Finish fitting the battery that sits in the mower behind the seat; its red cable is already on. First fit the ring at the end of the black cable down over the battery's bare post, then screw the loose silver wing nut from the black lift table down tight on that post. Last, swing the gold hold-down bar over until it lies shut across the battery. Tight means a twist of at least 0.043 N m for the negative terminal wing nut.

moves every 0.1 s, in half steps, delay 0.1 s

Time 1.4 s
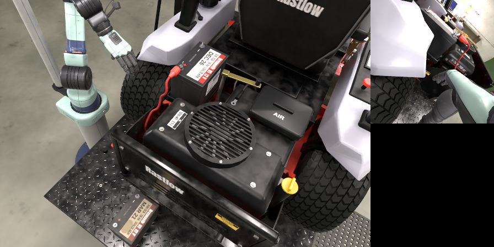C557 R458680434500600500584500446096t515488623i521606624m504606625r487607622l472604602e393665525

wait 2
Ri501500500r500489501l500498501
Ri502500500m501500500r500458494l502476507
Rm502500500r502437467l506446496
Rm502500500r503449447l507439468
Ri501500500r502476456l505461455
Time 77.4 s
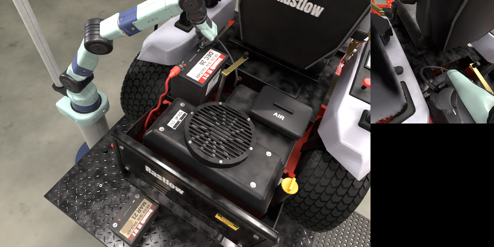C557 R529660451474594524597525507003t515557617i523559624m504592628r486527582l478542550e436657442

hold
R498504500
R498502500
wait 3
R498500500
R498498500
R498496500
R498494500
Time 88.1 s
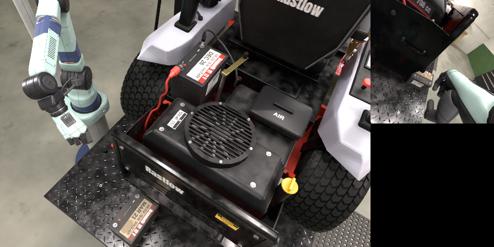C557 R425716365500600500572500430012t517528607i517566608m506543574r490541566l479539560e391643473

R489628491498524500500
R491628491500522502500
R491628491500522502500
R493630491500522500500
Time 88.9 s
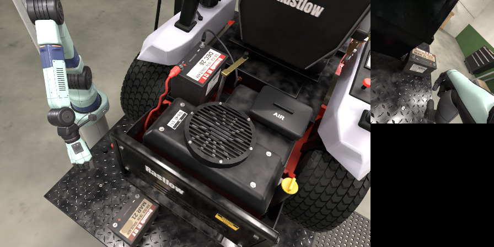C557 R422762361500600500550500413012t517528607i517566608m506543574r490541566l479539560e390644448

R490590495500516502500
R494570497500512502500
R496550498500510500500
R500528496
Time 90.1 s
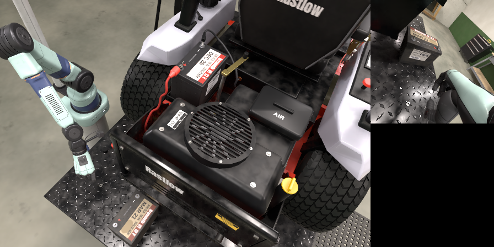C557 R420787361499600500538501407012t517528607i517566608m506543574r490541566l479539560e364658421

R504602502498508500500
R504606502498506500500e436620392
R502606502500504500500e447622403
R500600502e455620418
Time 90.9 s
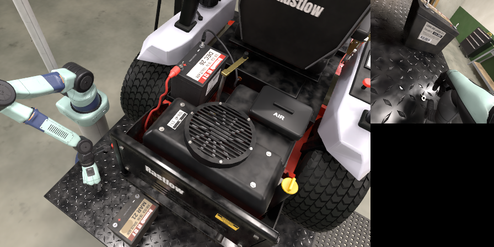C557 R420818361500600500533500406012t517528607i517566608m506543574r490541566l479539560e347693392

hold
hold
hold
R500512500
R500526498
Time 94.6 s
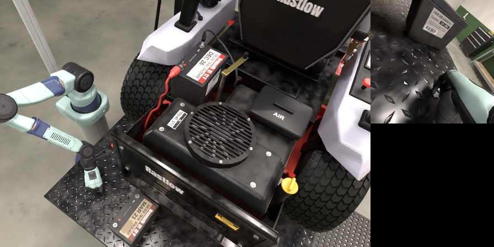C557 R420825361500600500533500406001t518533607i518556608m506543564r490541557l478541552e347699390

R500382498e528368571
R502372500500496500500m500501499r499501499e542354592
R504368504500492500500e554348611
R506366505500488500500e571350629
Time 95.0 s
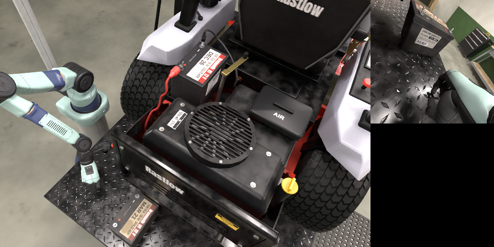C557 R420805361500600500533500406002t518533607i518556608m506545563r490542556l478542551e353674404

R505372507500486500500e588362641
R505382507502486500500e601380642
R505396507502484500500
R506414503500486500500
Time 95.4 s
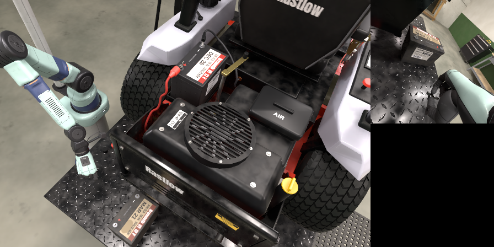C557 R421783362499600500541500409002t518533607i518556608m506545562r489542556l478542551e370652428

R506430501
R504444500500492498500
R504448502500492498500
R502454502500492500500
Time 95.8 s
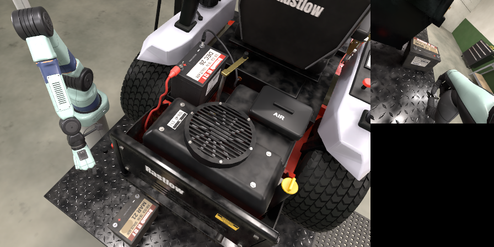C557 R422771362500600500547500412002t518533607i518556608m506545562r489542556l478542551e388645444

R502448504500492500500
R504422504502490500500
R503394506502484500500
R505374507500482502500
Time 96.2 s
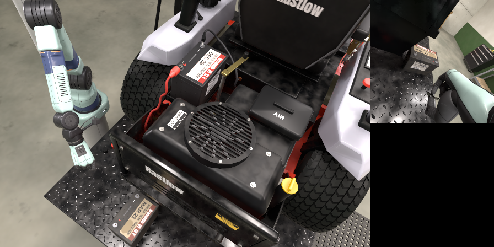C557 R423759363500600500552499415002t518533607i518556608m506545562r489542556l478542551e391643456

R505368509500480502500
R507366509500480500500
R507366509502480500500
R509366509502480500500
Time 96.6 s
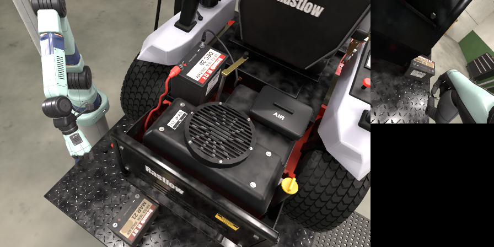C557 R424736364500600499562499421002t518533607i518556608m506545562r489542556l478542551e390643470

R511366511502478500500
R515368513500478500500
R520370518500478500500
R528372523500476500500
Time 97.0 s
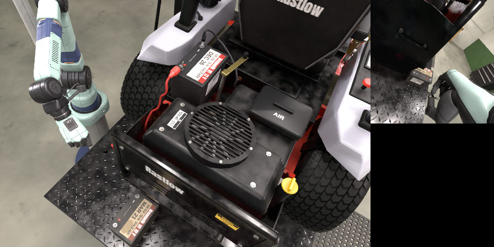C557 R426713366500600499571500430002t518533607i518556608m506545562r489542556l478542551e390643477

R534374527502476500500
R543378532502474500500
R549382537502474500500
R556386543500474498500
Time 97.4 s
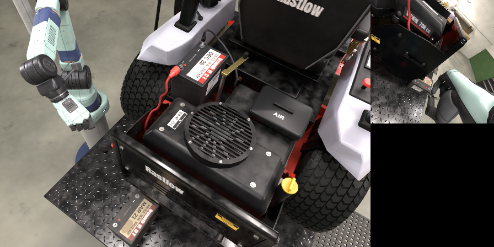C557 R432690371499600499581500441002t518533607i518556608m506545562r489542556l478542551e389644478

R560390546500474498500
R568396550502474498500
R573402555502472500500
R575406557502474500500
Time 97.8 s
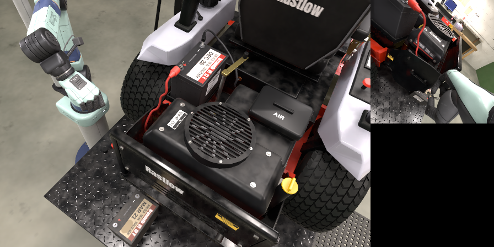C557 R443671379500600500589500455002t518533607i518556608m506545562r489542556l478542551e388643476

R577410559500474500500
R583416562500474500500
R587424564500472500500
R592432569500472498500
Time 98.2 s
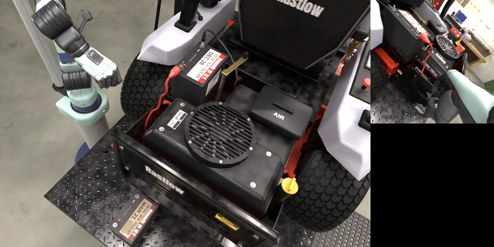C557 R457655390499600499595500470002t518533607i518556608m506545562r489542556l478542551e389643470

R596442571502472498500
R602454576502474498500
R604466576502476500500
R605478578500476500500
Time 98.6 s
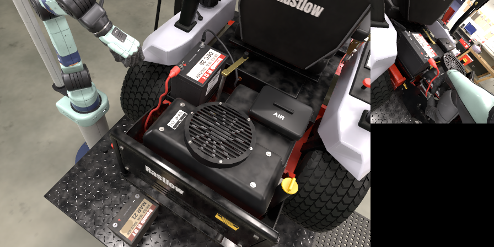C557 R475646402500600500599500486002t518533607i518556608m506545562r489542556l478542551e392643462

R607490578500476498500
R609500578500478498500
R609506578500480498500
R609510578500480500500
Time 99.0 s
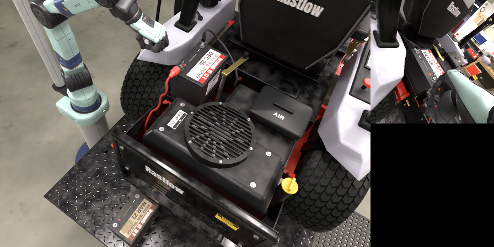C557 R494644416500600500600500500002t518533607i518556608m506545562r489542556l478542551e398643453

R607512578500480500500e565516450
R607514578502480498500
R604514574502480498500
R590512565500482498500
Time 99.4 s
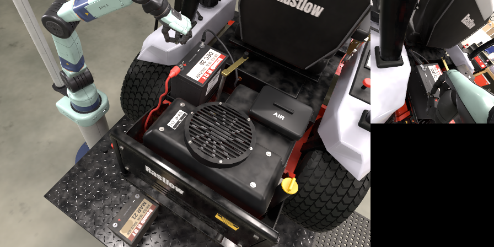C557 R513646430500600500599500513002t518533607i518556608m506545562r489542556l478542551e411647445

R572508551500486500500
R541504532
hold
hold
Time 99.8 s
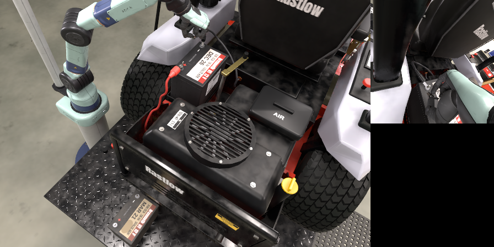C557 R524647438499600500598501520002t518533607i518556608m506545562r489542556l478542551e421650443

R502502500500500498500
Rt499504497
R500500500
hold
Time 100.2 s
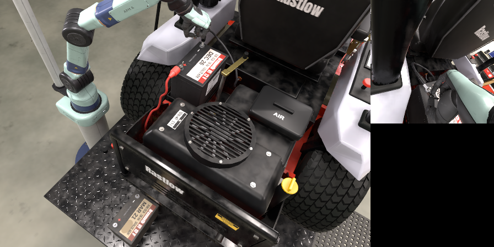C557 R524647438500600500598500520002t517533607i518556608m506545562r489542556l478542551e420650443

R504500500
R508502501
R512506501
R512506501
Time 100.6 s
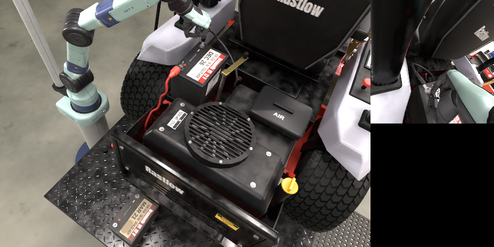C557 R525648438500600500598500520002t517533607i518556609m506545562r489542556l478542551e422650443

R512506501
R512504501
R512504503500498500500
R512504503
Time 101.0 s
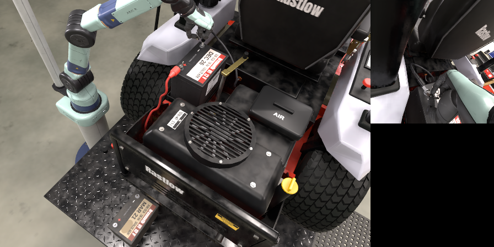C557 R527649438500600500598500520002t517533607i518556609m506545562r489542556l478542551e424651443

R512504503
R512504501
R512504501
R512506501
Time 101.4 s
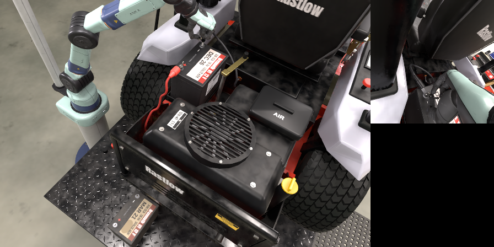C557 R529649439500600500598500521002t517533607i518556609m506545562r489542556l478542551e426652443

R514506501
R514506501
R512506501
R508506501
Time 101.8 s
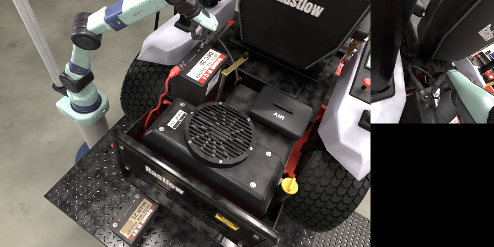C557 R532650439500600500598500521002t517533607i518556609m506545562r489542556l478542551e428653442

R506508501
R504510500
R502508500
R500506500
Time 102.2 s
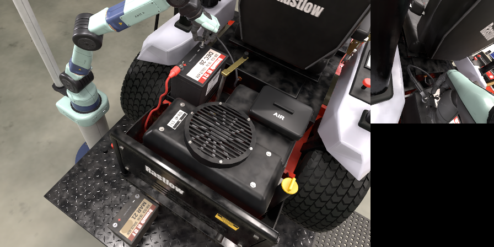C557 R533652439500600500598500521002t517533607i518556609m506545562r489542556l478542551e428653442

R500504500
R500504500
R500504500
R500504500
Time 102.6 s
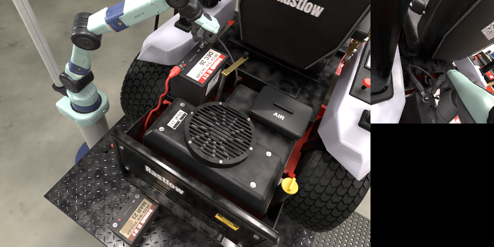C557 R533653439500600500598500521002t517533607i518556609m506545562r489542556l478542551e427652442

R500506500
hold
R500500500
hold
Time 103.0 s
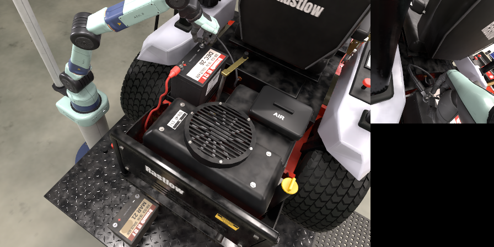C557 R533653439500600500598500521002t517534607i518556609m506545562r489542556l478542551e427652442

hold
hold
hold
hold
R502500500
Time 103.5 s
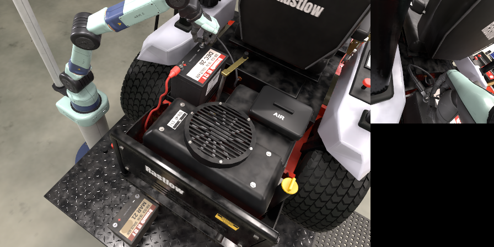C557 R533653439500600500598500521002t517533607i518556609m506545562r489542556l478542551e427652442

hold
R504502500
R504502502
R502502504
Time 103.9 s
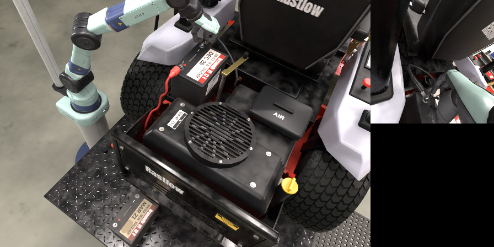C557 R533653439500600500598500521002t517534607i518556609m506545562r489542556l478542551e427653442

hold
R498502504
hold
R496502502
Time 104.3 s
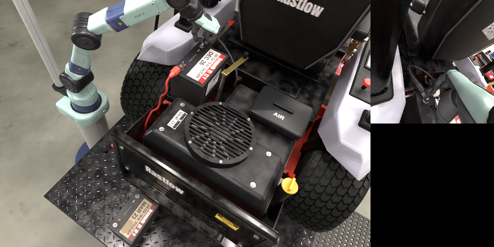C557 R533653440500600500598500521002t516534606i518557609m506545562r489542556l478542551e427652443

R494502499
R494500497
R498500496
R501500494
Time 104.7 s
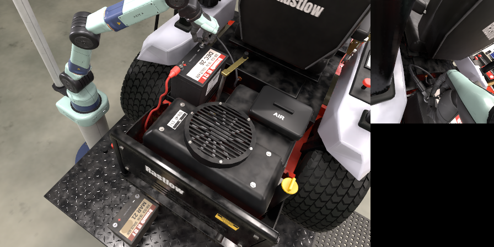C557 R532653439500600500598500521002t517534607i518557609m506545562r489542556l478542551e426652443

R503502494
R505502494
R506504497
hold
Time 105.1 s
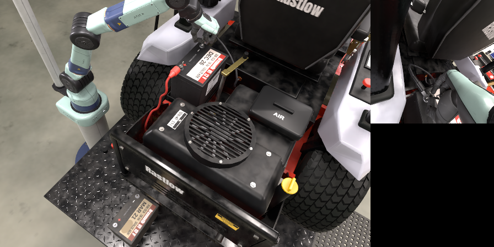C557 R533653439500600500598500521002t518533607i518556609m506545562r489542556l478542551e427652442

R502504500
hold
R500504500
R500502500
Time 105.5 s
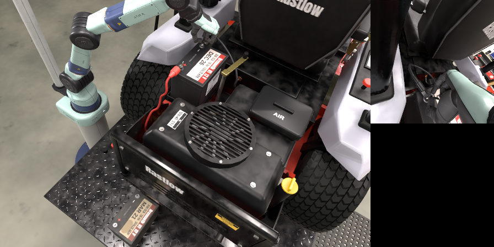C557 R533654439500600500598500521002t517533607i518556609m506545562r489542556l478542551e426652442

hold
hold
hold
hold
R502502500
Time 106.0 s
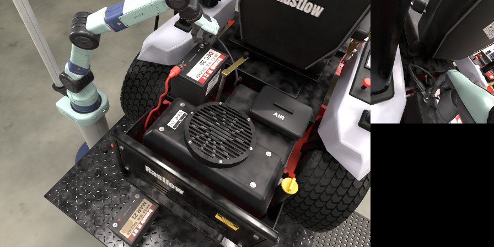C557 R533654439500600500598500521002t517533607i518556609m506545562r489542556l478542551e426652442

R502504500
R500506500
hold
R500504500
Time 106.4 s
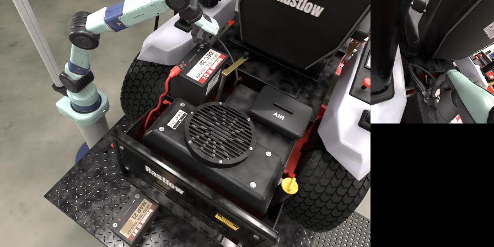C557 R533654439500600500598500521002t517533607i518556609m506545562r489542556l478542551e425652442

R500504500
R500504500
R500504500
R500504500
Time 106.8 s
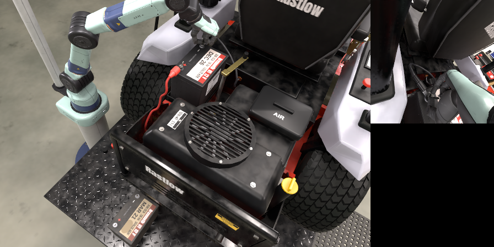C557 R533655439500600500598500521002t517533607i518556609m506545562r489542556l478542551e425652443

hold
R500504500
hold
R502504500
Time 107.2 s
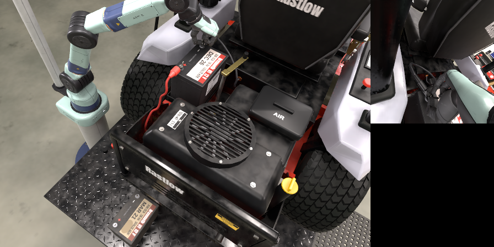C557 R533655439500600500598500521002t517533607i519556609m506545562r489542556l478542551e424651443

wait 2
Rt500502499i501497499
Rt500501500i500499500
Rt500498500i500502500
Rt500495500i499505500
Rt499490500i498513500m500499503r500499502l500499501
R500502500t499490500i498510499m500499506r501497503l501498505
Rt500497500i499506499r500498506l500499503
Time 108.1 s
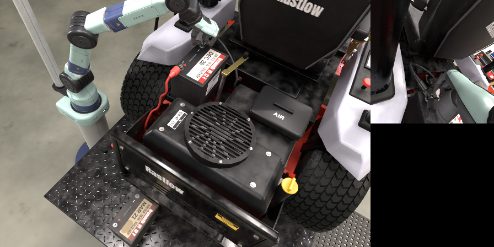C557 R533656439500600500598500521016t517524607i517566608m506544565r490541558l478541552e424651443

Rt500502499m500500506r500499504l501498505
Rt501503500m500500506r500500503l500499504
Rr500500502l501499504
R500494500m500500503r500500502
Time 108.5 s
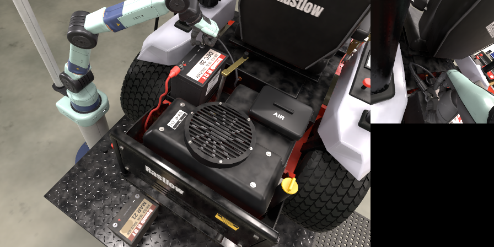C557 R533656439500600500598500521015t517526606i517568608m506544573r490540563l478539558e424651443

R500482500r500500502
R496468500r500500502l500500501
R488454497r500500502
R476450496
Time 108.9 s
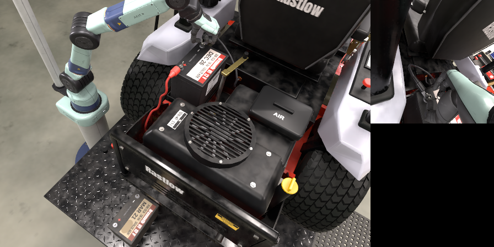C557 R532651439500600500598500521015t518526607i517568608m506544574r490540565l478539559e427653443

R465454493
R458458494
R458462494
R468472495
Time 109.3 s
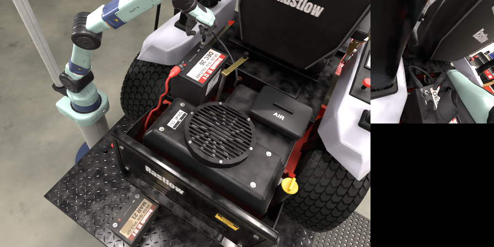C557 R526643438500600500598500521015t518526607i517568608m506544574r490540566l478539560e427652443

R482484496
hold
hold
hold
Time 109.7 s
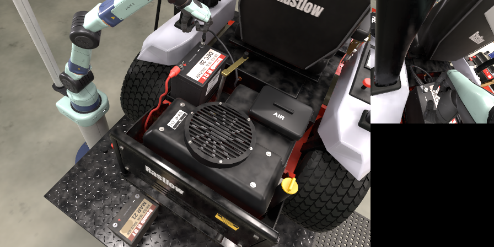C557 R524641438500600500598500521015t518526607i517568608m506544574r490540566l478539560e426652443

hold
Rt513507502i500508503m500500507r500500502
Rt535524500i500530510m498510532r500500516l501499506
Rt546543489i502556503m497553551r497526548l496508530
Rt536555475i508562487m498597529r493577547l487542544
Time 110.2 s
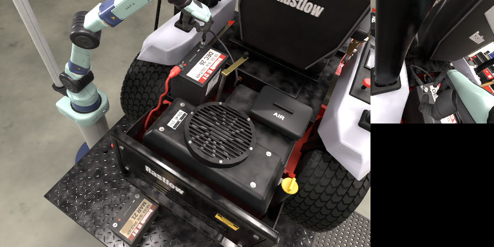C557 R524641438500600500598500521015t551546608i517598618m504555608r490540587l481539570e426652443

Rt508556467i508544480m500598495r493598517l479576523
Rt492539473i508520485r496575488l484574495
Rt493517485i504504496m501512491l494539487
Rt494502500i502495505m500490507r500509492l500512491
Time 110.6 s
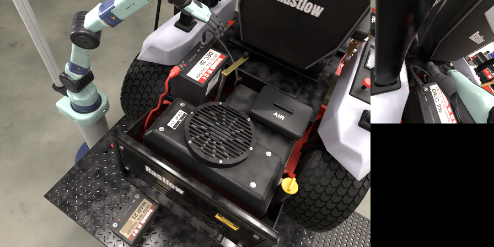C557 R524641438500600500598500521029t561602573i526641599m504650606r483638604l459617590e426652443

Rt495492511i502489510m500444521r501481512l501495504
Rt487485518i502478517m501404494r505425512l507460514
Rt478481517i502476516m501407453r507400475l516425495
Rt479485510i501482511m500448439r506425441l517430464
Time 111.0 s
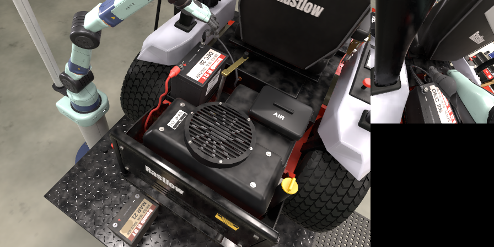C557 R524641438500600500598500521000t548588591i529621616m505552606r487566614l459573604e426652443

Rt484491504i500490505l520464454
Rt494498499i500495502
Rt498498501m500500496l500499489
R496502498i500499501r499501499l500500496
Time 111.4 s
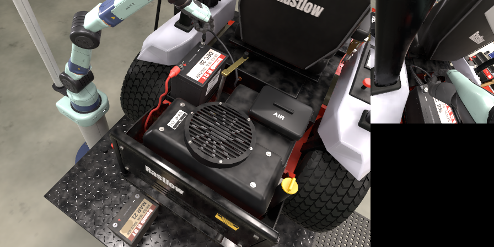C557 R524641438500600500598500521000t533580593i529610621m506540565r491537559l478537558e426652443

R483510488t500498501
R466520481l500500498
R450530475l500500498
R448536473t499500500
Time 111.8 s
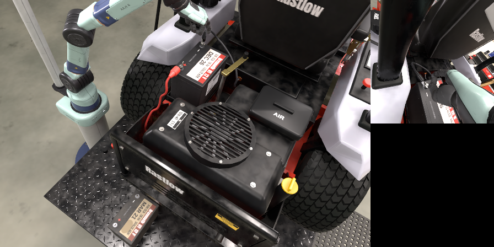C557 R519644435500600500598500521000t533578594i529610621m505540564r490538559l478537555e417649443

R460540480
R479542490
R491530505
R499516516
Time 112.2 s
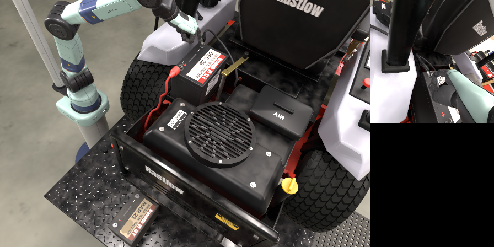C557 R514651433500600500598500521000t532578594i529610621m505540564r490538559l478537555e407646447

hold
R501500508
hold
hold
